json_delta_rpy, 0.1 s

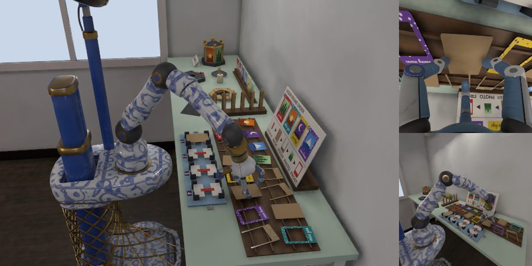R 501 -285 49, 31 6 -95, 30 94 16, 61, tips 0 -41 146, 34 24 146, -29 17 145. Base. Camera 208 -1267 895, 9 85 -52, 99 -11 0

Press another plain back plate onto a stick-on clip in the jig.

{"arm": {"position": {"x": -15.0, "y": 3.6, "z": 4.6}, "rotation": {"roll": 0.0, "pitch": 0.0, "yaw": -1.0}, "grip": 0.33}}
